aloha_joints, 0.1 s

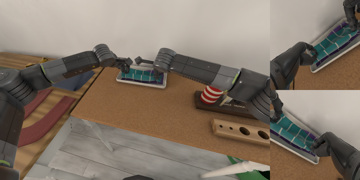R joints 101 13 -90 79 48 -73 75, 663 5 54, 12 2 -99, 99 -3 11, 0, tips 13 40 125, 25 47 125, 5 50 126, -10 43 56, -22 42 51. L joints 100 43 -89 90 -121 56 -132, 666 191 51, 11 -4 -99, -98 15 -11, 7, tips 18 -57 119, 24 -67 125, 4 -91 125, -10 -43 56, -22 -42 51. Torso joints 157. Base. Head 12 36. Camera 183 19 453, 66 16 -73, 20 -98 -4
[1.740, 0.759, -1.549, 1.571, -2.112, 0.980, -2.311, 0.07, 0.018, -0.057, 0.119, 0.024, -0.067, 0.125, 0.004, -0.091, 0.125, -0.010, -0.043, 0.056, -0.022, -0.042, 0.051, 1.764, 0.234, -1.578, 1.383, 0.843, -1.273, 1.301, 0.00, 0.013, 0.040, 0.125, 0.025, 0.047, 0.125, 0.005, 0.050, 0.126, -0.010, 0.043, 0.056, -0.022, 0.042, 0.051, 0.157, 0.000, 0.000, 0.000, 0.202, 0.621]

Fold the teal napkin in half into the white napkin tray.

[1.748, 0.746, -1.545, 1.530, -2.038, 0.987, -2.387, 0.00, 0.018, -0.069, 0.112, 0.022, -0.054, 0.121, 0.004, -0.091, 0.125, -0.010, -0.043, 0.056, -0.021, -0.041, 0.051, 1.767, 0.221, -1.568, 1.362, 0.878, -1.304, 1.298, 0.00, 0.018, 0.071, 0.110, 0.019, 0.034, 0.118, 0.005, 0.034, 0.117, -0.010, 0.043, 0.056, -0.021, 0.041, 0.051, 0.157, 0.000, 0.000, 0.000, 0.200, 0.620]
